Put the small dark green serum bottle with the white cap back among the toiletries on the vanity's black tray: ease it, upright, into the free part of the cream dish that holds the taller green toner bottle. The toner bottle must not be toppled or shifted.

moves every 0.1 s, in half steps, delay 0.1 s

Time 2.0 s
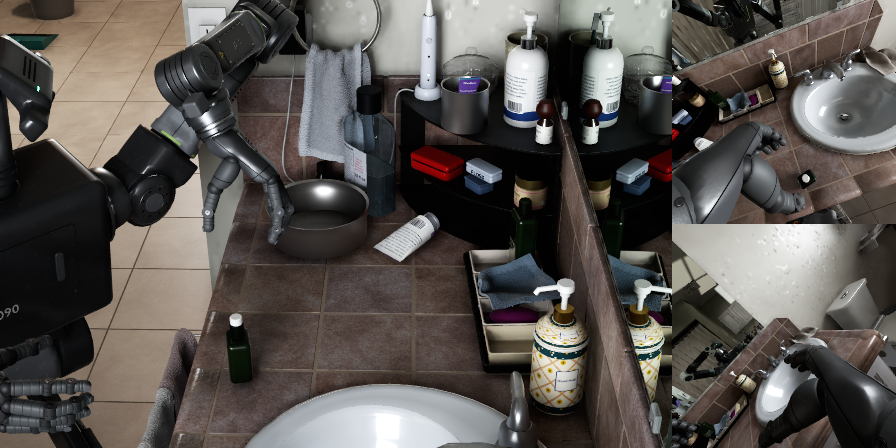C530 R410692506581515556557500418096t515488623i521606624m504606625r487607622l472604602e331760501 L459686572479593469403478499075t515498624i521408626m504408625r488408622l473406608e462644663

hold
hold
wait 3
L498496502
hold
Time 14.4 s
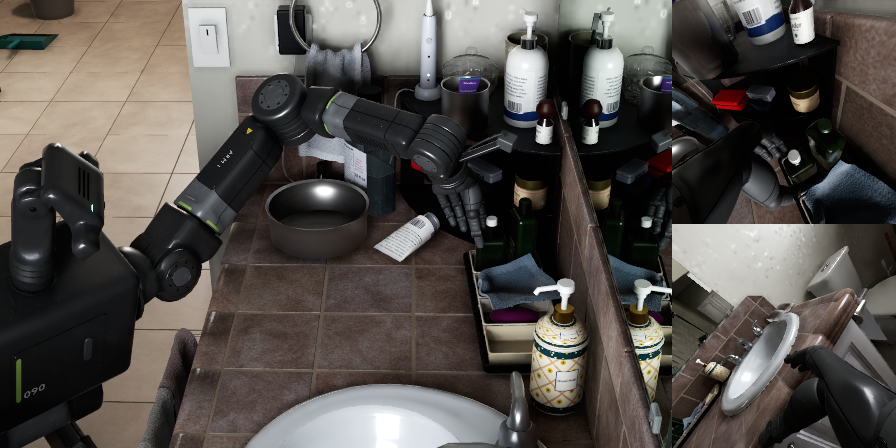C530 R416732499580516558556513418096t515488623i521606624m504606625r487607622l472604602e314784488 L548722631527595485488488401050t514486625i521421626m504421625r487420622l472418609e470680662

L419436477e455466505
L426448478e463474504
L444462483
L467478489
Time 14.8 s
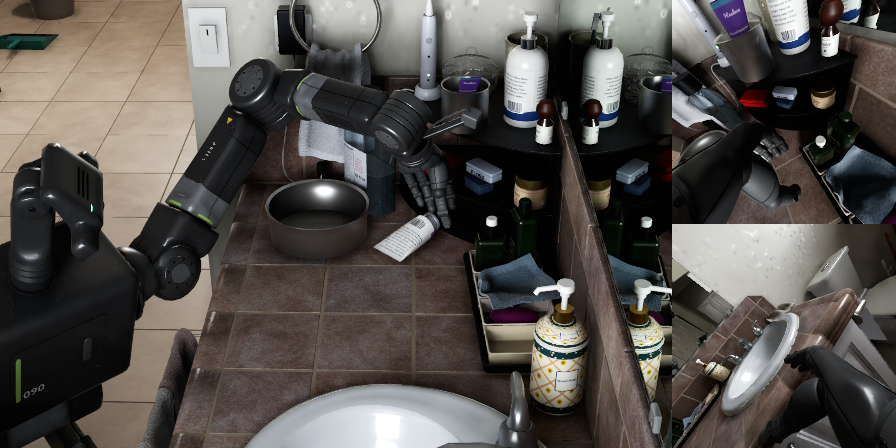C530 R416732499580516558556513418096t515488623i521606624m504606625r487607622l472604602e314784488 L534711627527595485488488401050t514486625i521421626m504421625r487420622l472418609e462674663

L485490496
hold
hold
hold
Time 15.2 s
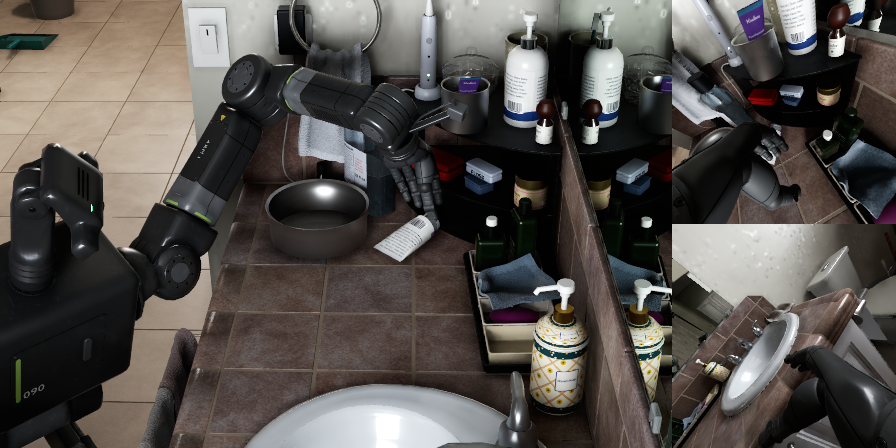C530 R416732499580516558556513418096t515488623i521606624m504606625r487607622l472604602e314784488 L530708626527595485488488401050t514486625i521421626m504421625r487420622l472418609e460672663

hold
hold
hold
hold
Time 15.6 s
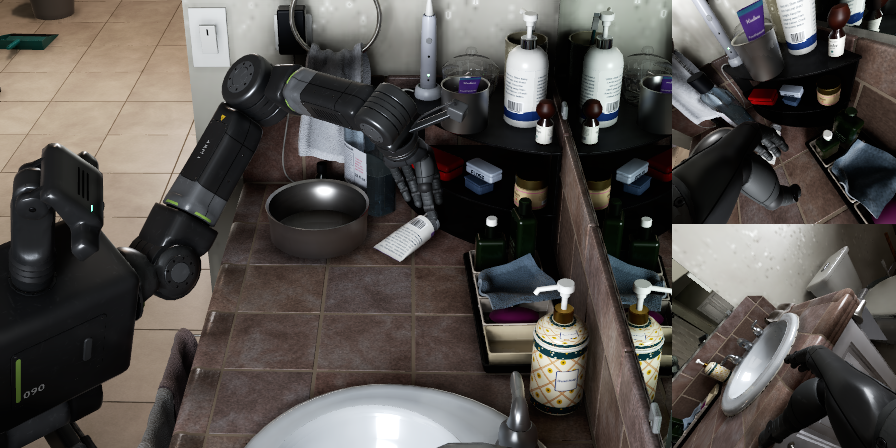C530 R416732499580516558556513418096t515488623i521606624m504606625r487607622l472604602e314784488 L530708626526595485488488401050t514486625i521421626m504421625r487420622l472418609e460672663

hold
hold
hold
hold
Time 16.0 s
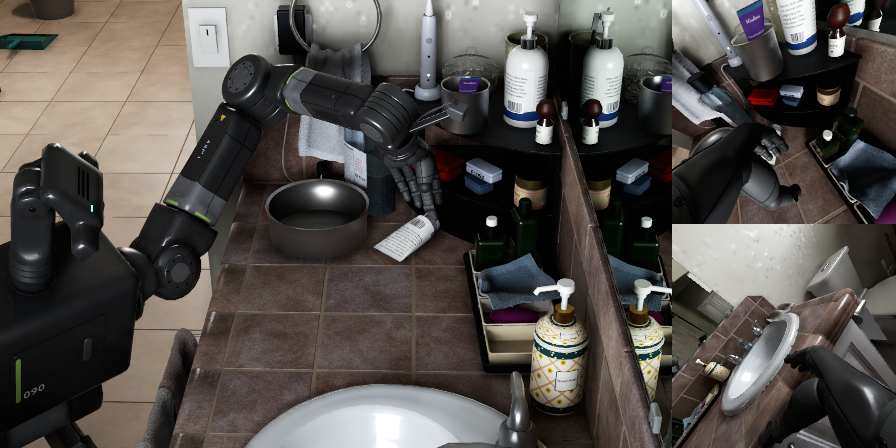C530 R416732499580516558556513418096t515488623i521606624m504606625r487607622l472604602e314784488 L530708626526595485488488401050t514486625i521421626m504421625r487420622l472418609e460672663

done
